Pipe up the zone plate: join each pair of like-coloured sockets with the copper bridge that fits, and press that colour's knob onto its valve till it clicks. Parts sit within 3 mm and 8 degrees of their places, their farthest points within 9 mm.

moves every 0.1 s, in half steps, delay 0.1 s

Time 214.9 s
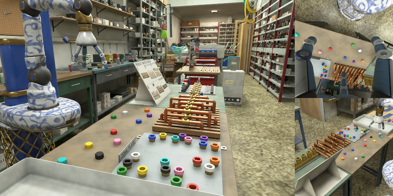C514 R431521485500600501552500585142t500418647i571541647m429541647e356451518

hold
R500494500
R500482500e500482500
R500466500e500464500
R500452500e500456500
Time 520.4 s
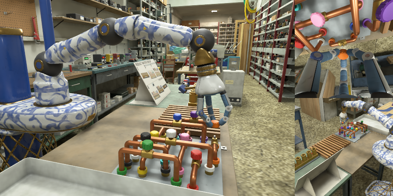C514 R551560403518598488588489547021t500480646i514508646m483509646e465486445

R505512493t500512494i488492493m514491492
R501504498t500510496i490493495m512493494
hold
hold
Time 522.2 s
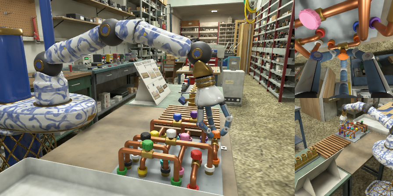C514 R551567402522596484587488547021t500480646i514508645m483509646e466487446

hold
R500510500
R498502499502500501500
R496496499504500501500
hold
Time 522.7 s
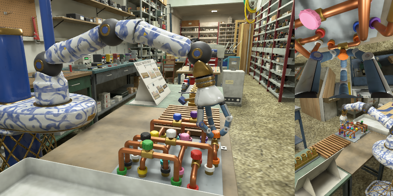C514 R551567403521597485587488547021t500480645i514508646m483509646e466486445

R498500499t500513494i488492493m514490492
R500504500t500510495i491494495m511492494
R500506500
R500506500
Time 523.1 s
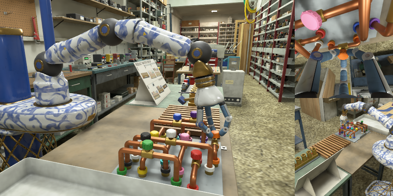C514 R551568402521597486587488547022t500480646i515508646m483509646e465487445

R500506500
hold
hold
R500500500
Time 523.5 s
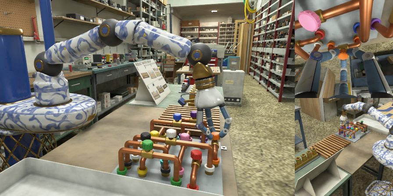C514 R551569402521597486587487547022t500480645i515508646m483509646e466487445

hold
Rt500508497i493495497m508494496
Rt500503499i498498499m503498499
Rt500499500i501500500m499500500
Rt500499500i501501500m499501500
Rt500498500i501501500m499501500
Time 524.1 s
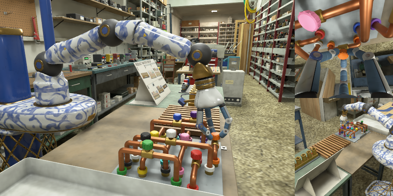C514 R551569402521597486587487547025t500478646i516509646m481510646e466487445

Rt500498500i502501500m498501500
Rt500497500i503502500m497501500
Ri505503500m497501500
Rm498502500
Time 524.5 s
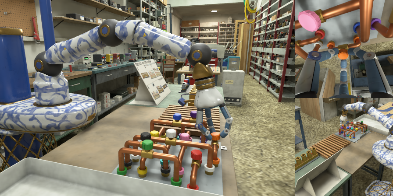C514 R551569402521597486587487547032t500475646i519511646m479511646e466487445

Rt500499500i503502500
R500496500t500502500i497499500m502500500
R497484501t500504500i496498500m504498500
R494472501i496498500
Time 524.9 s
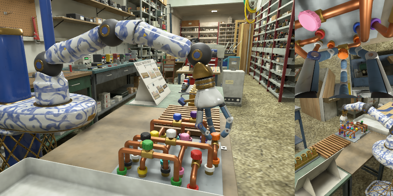C514 R551568402521597486587487547032t500476646i520512646m479512646e466487445

R501474498t500504500i496498500m504498500
R510486492t500504500i496498500m504498500
R508496491i496498500m504498500
Rt500504500i496498500m504498500
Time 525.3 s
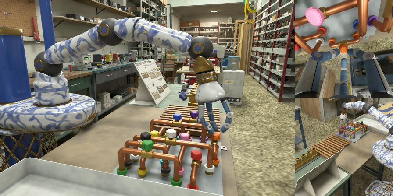C514 R552564401521597486587488547022t500481646i516509647m484510646e465487445

Rt500504501i496498500m504498500
Ri496497500m504498500
Rt500504500i496497500m504497500
R500500500t500505500i496497500m504497500
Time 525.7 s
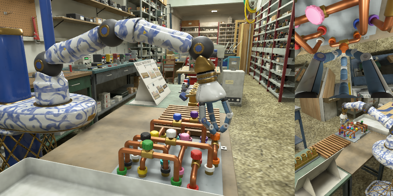C514 R552564401521597486587487547011t500486647i511506647m489507647e465487444

Rt500505500i495498500m504497500
Rt500505500i495498500m504498500
Rt500505500i495498500m504498500
R499502502t500505500m505497500
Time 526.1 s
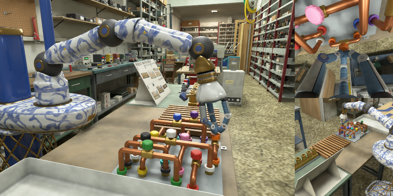C514 R552564401521597486587487547001t500492647i506504648m492504647e466487444

R496506502t500509496i489493493m511494494
R499512502t500505497i493495496m507496496
R503516499t500510495i487492492m513493492
R504524498t500521487i474484479m526485479
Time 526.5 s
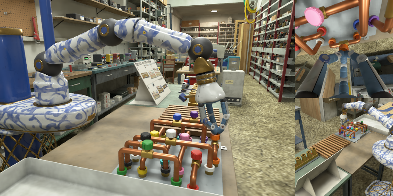C514 R551565402522597486587487547000t500493647i505504647m493504647e465487444

R505532496t500530478i464478464m536479464
R504532498t500530478i464477463m537479463
hold
hold
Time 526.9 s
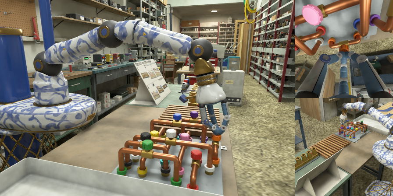C514 R552565401522596486587487547000t500496645i503505646m494504647e466489444

R493506503t500523483i470479470m532481469
R485486504t500500495i492492489m511494488
R475470507500500500500t500473501i521509500m482511499e483448517
R466458511t500467501i532517501m471518501
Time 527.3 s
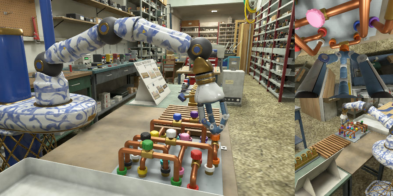C514 R549563402522597486587487547003t500489644i506504644m492503644e464482446

R454450514t500470502
R443444516m483510501
R431438523
R425436524
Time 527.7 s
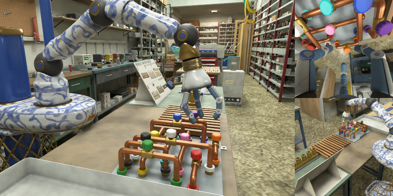C514 R537551406522596486587487547065t500459646i535520647m465520647e454464451

R429444522
R439454518
R458468512
R475480507
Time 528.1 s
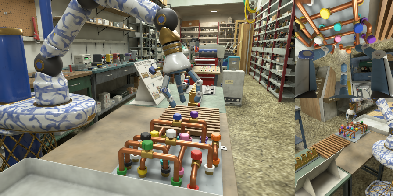C514 R525541410522596486587487547067t500459646i536521647m464521647e443452455

R489490502
hold
hold
hold
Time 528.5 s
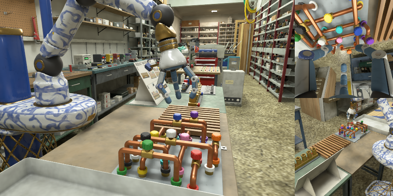C514 R523540410522597486587487547067t500459646i536521647m464521647e441451456

hold
hold
hold
hold
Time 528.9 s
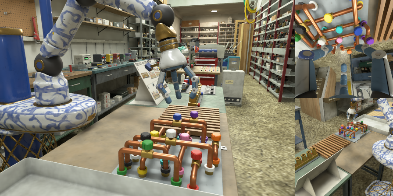C514 R523540410522597486587487547067t500459646i536521647m464521647e442451456

hold
hold
hold
hold
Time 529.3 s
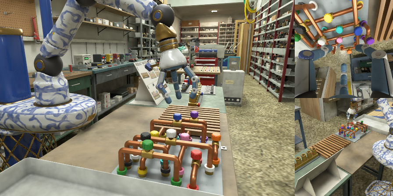C514 R523540410522597486587487547067t500459646i536521647m464521647e442451456

hold
hold
hold
hold
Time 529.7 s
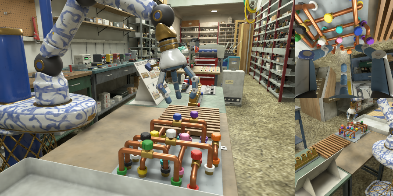C514 R523540410522597486587487547067t500459646i536521647m464521647e442451456

done
